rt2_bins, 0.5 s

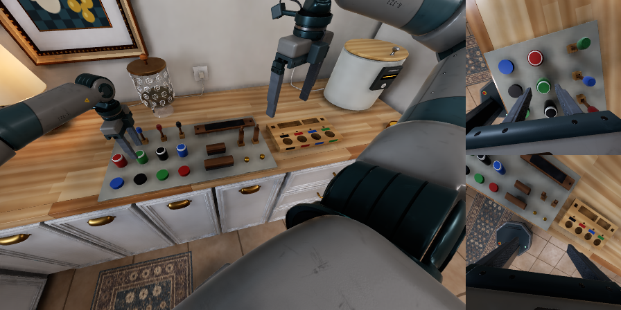R 370 -426 1226, 0 0 -100, 0 -100 0, 128. L 711 0 997, 0 0 -100, 87 -50 0, 62. Base. Head -36 50. Camera 118 -48 1503, 52 -38 -77, -59 -81 0

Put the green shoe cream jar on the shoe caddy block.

0 128 128 128 128 128 128 0 128 128 110 129 126 126 132 128 128 128 128 128
